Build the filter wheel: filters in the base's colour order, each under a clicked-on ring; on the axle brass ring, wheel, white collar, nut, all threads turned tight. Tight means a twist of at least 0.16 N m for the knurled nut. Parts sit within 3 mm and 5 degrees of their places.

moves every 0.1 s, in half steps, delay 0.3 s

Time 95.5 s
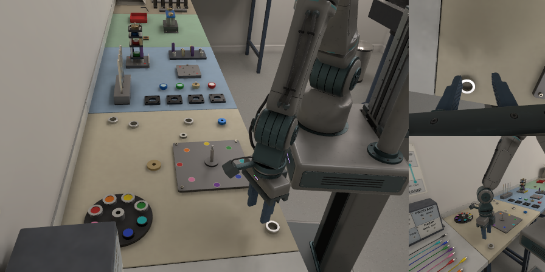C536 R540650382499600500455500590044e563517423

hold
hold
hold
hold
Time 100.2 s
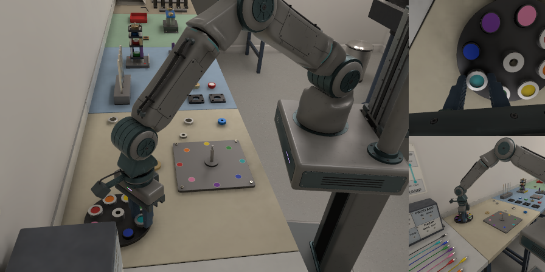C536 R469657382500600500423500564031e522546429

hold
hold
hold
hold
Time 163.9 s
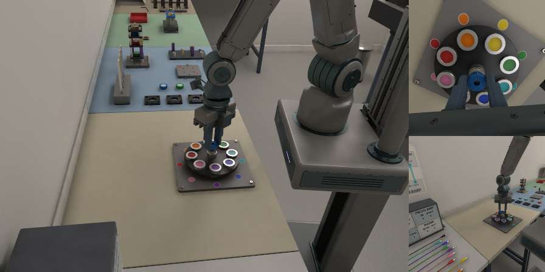C536 R511643438500600501579500561027e557510447

R501500498500606500500
R501500498498606500500
R501500498500606500500
R501500498500600500500
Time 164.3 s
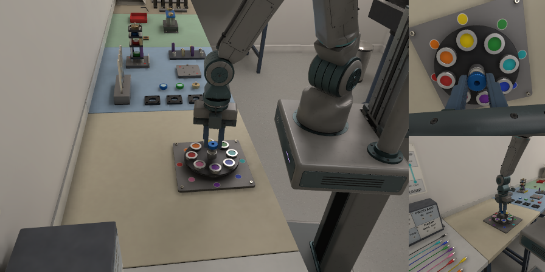C536 R511643438500600501599500485027e559511441

R500500498500578500500
R500500498500552500500
R500500500500526500500
R500500500500508500510
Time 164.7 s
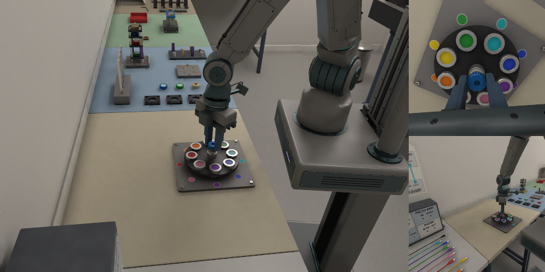C536 R511643438500600500560500420027e561512434

R500500500500500500507
hold
hold
hold
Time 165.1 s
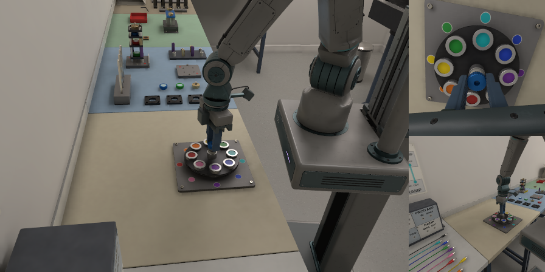C536 R511643438500600500538500408037e562513432

hold
R500500500500454500500
R500500500500410500500
R500500502498394500500
R500500500498392500500
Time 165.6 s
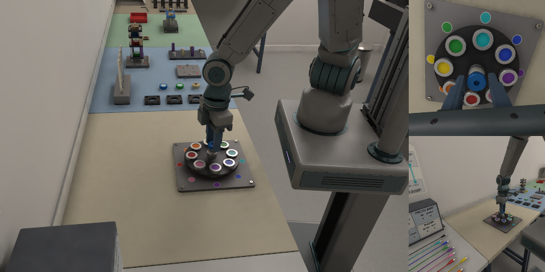C536 R511644438500600500543500410034e562513432

R500498500500392500500
R500498500500392500500
R500500500500392500500
R500500502500392500500
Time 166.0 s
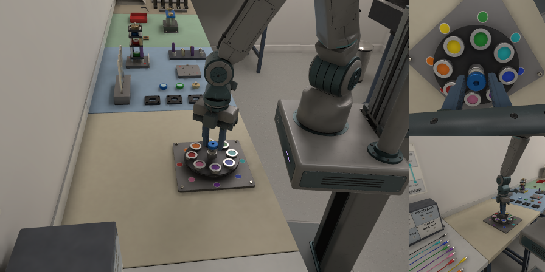C536 R511644438500600500595500468034e560511439

R500500500500394500500
R500500500500394500500
R500500500500392500500
R500500500500392500500
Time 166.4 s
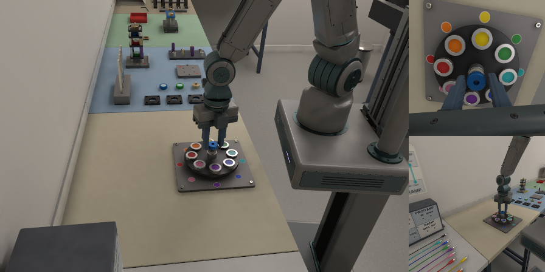C536 R511643438500600500588500547034e558510445

R500500500500392500500
R500500500500392500500
R500498500500394500500
R500498502500394500500
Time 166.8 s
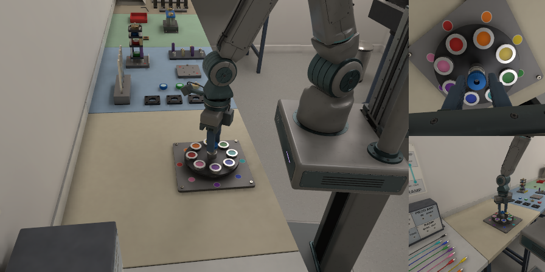C536 R511644438500600500516500599034e556510452

R500500502500392500500
R500502500500392498500
R500500500500392498500
R500500500500392500500
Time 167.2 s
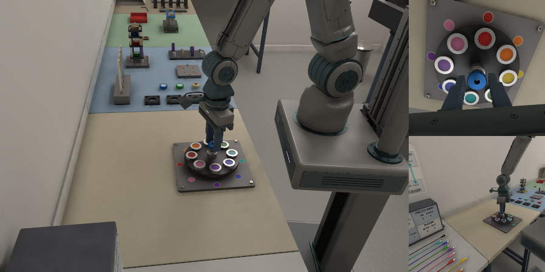C536 R511643438500600500439500580034e554510457

R500500500500394502500
R500500500500394500500
R500500500500392500500
R500500500500392500500
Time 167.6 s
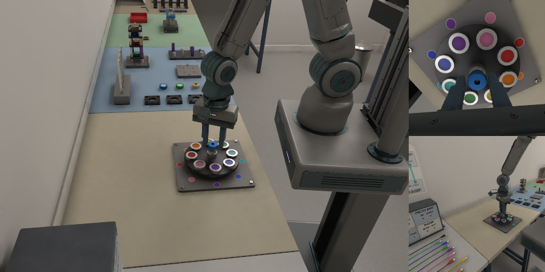C536 R511644438500600500401500510034e552511462

R500500500500392500500
R500500500500392500500
R500500502500394500500
R500500502500394500500
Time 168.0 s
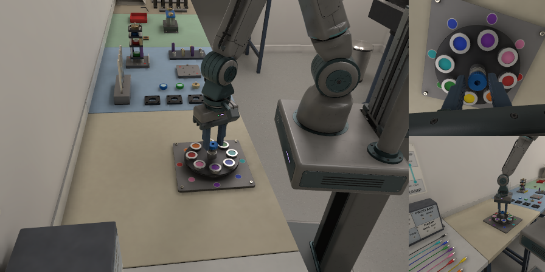C536 R511644438500600500418500443034e550511467

R500500500500392500500
R500500500500396498500e489512531
R500500500498420499500
R500500500498448500500
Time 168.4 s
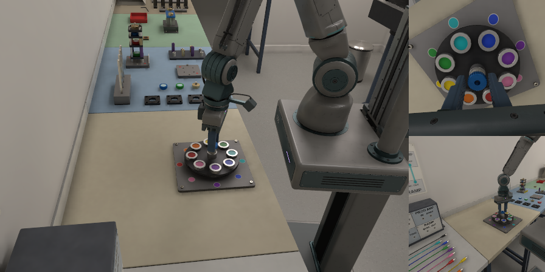C536 R511644438500600501496501400034e547514476

R500500500500474500500
hold
hold
R500498500500500500466
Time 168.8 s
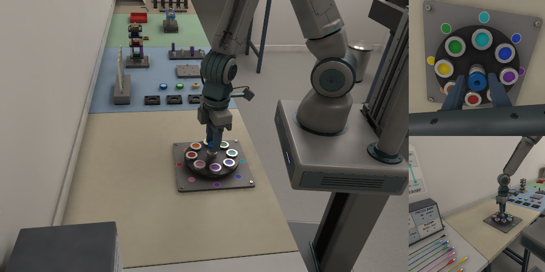C536 R511644439500600500539500408034e546515480

hold
hold
hold
hold
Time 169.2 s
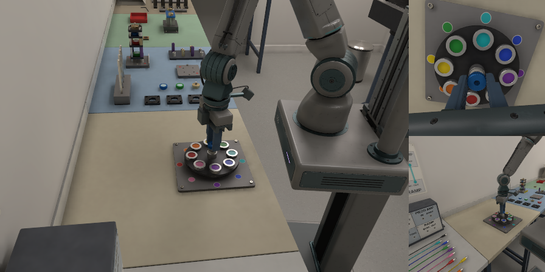C536 R511644438500600500539500408027e545515480

hold
R500500500500546500500
R500500500500592500500
R500500500500608500500
R500500500500608500500
R500500500500608500500
R500500502500608500500
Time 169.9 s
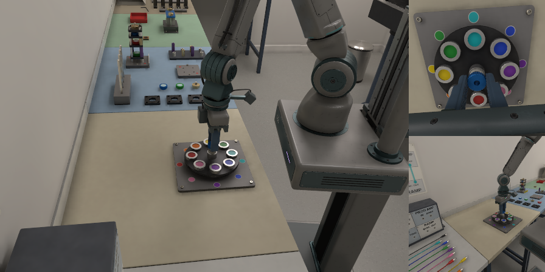C536 R511644438500600500506500400027e547514477

R500500502500608500500
R500500502500608500500
R500500502500608500500
R500500502502608500500
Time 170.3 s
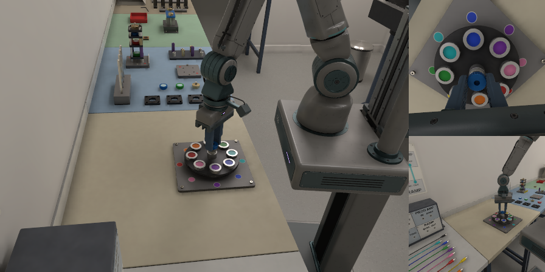C536 R511644438500600500431500427027e550512469

R500500502502608500500
R500500502500608500500
R502500501500608500500
R502500501500608500500
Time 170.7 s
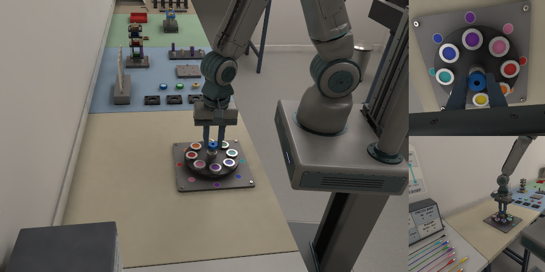C536 R511644438500600500400500500027e552511463

R502500501500608498500
R502500501500608498500
R502500501501608498500
R502500501500608498500
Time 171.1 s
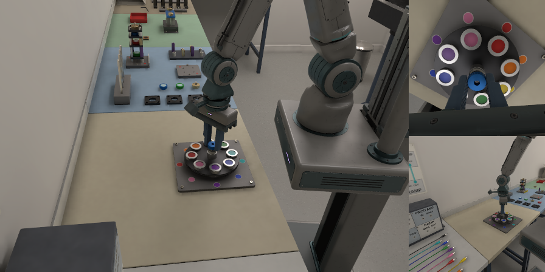C536 R511644438499600500432500573027e554510458

R502500501500608500500
R502500501500608500500
R502500500500608498500
R502500500500608498500
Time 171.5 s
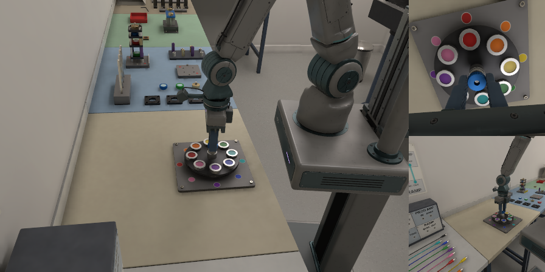C536 R511644438500600500507500600027e556510452

R502500500500606500500
R502502500500608500500
R502502500500608500500
R501502498500608498500
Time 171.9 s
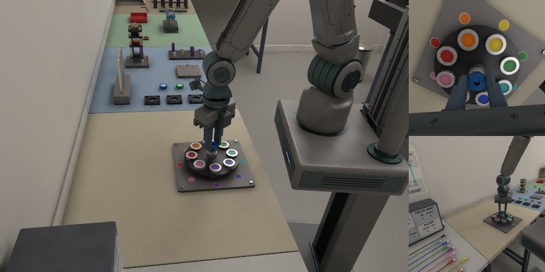C536 R511644438500600500584500554027e558511446

R501502498500608500500
R501502498500608500500
R501502498500608498500
R501502498500602500500
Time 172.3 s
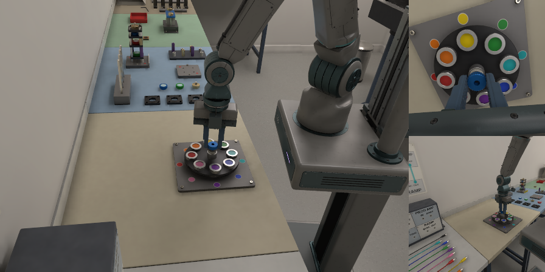C536 R511644438500600500599500486027e559511441

R500502498500580500500
R500502498500554498500
R500502500500528500500
R500502500500508500510
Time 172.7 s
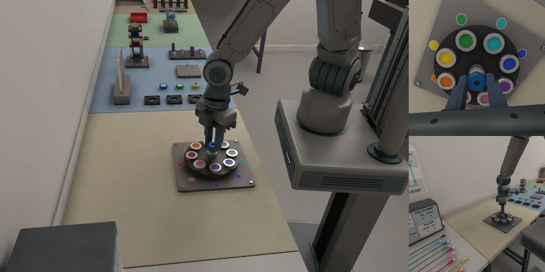C536 R511644438500600500559500419027e561513435

R500502500500500500507
hold
hold
hold
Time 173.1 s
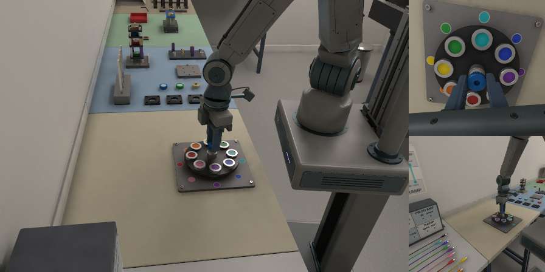C536 R511644438500600500536500407038e562513432

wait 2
R500498500500454500500
R500500500500408500500
R500500502500394500500
R500500500500392500500
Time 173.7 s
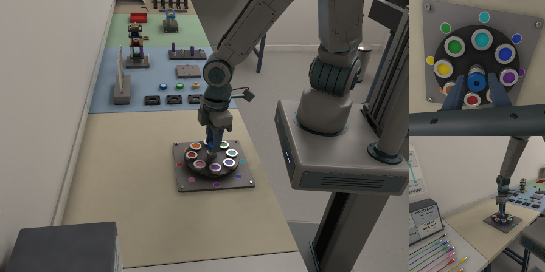C536 R511644438500600500540500408034e562513432

R500498500500392500500
R500498500500392500500
R500500500500392498500
R500500500500392498500
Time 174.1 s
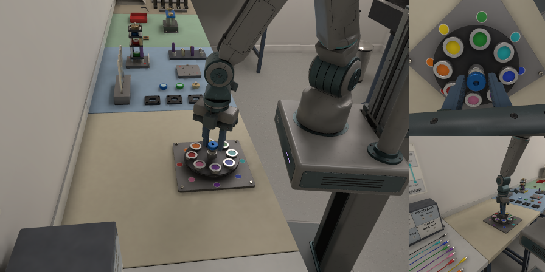C536 R511644438500600501597500475034e560511440

R500500500498392500500
R500500500498392500500
R500500502500392500500
R498500500500392500500
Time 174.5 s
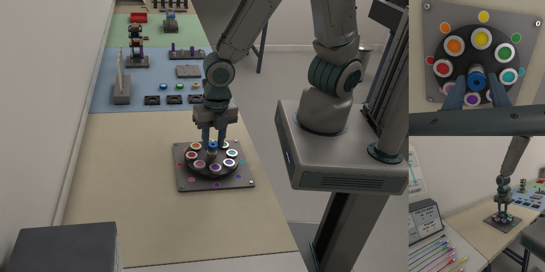C536 R511644438500600500584500554034e557511446

R500500500500392500500
R500498500500392500500
R500498500500392500500
R500500500500392500500
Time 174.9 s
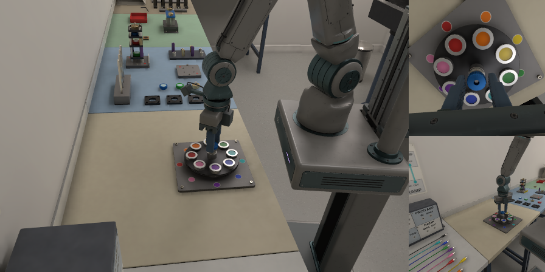C536 R511644438500600500518500598034e556510452

R500500500500392500500
R500500500500392500500
R500500500500392500500
R500500502500394500500
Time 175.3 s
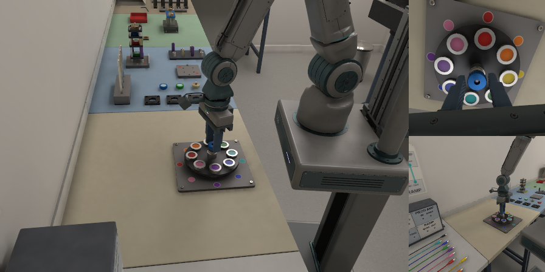C536 R511644438500600500449500586034e554510456

R500500502500394500500
R500500500500392500500
R500500500500392500500
R500500500500392500500
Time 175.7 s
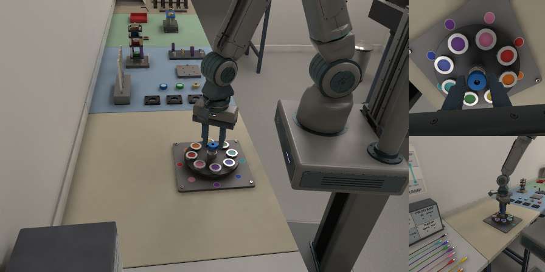C536 R511644438500600500402500522034e552511461

R500500500500392500500
R500500500500392500500
R500500500500392500500
R500500500500392500500
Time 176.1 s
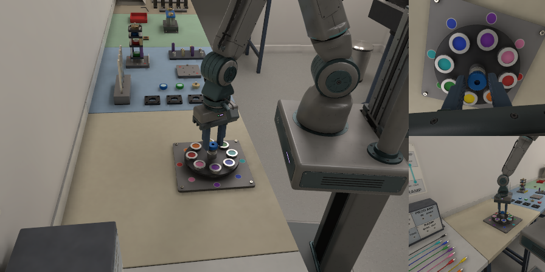C536 R511644438500600500418500443034e550512467

R500500500500392498500
R500500502500396498500e487510532
R500500500498420500500
R502500500498446500500
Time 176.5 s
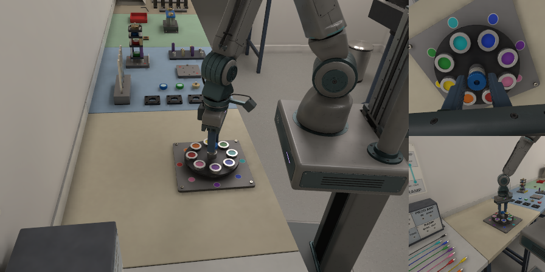C536 R511644438500600501486500401034e548513474

R500500500500472500500
hold
hold
R500500500500502500466
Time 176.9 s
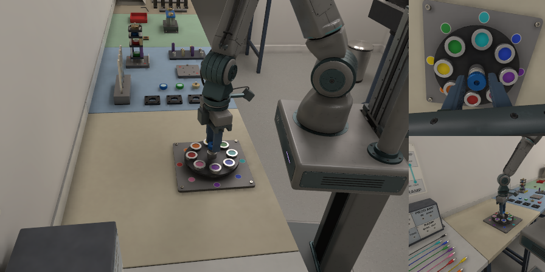C536 R511644439500600500539500408034e545515480

R500500500
hold
hold
hold
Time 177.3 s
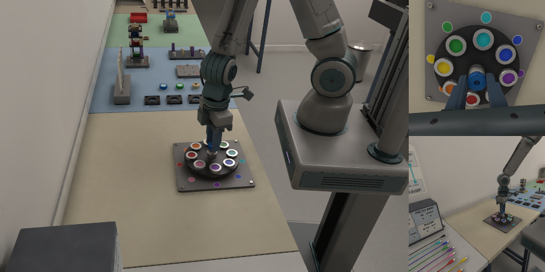C536 R511644438500600500539500408028e545516480

hold
R500500500500546500500
R500500500500590500500
R500500500500606500500
R500500500500608500500
R500500500500608500500
R500500502500608500500
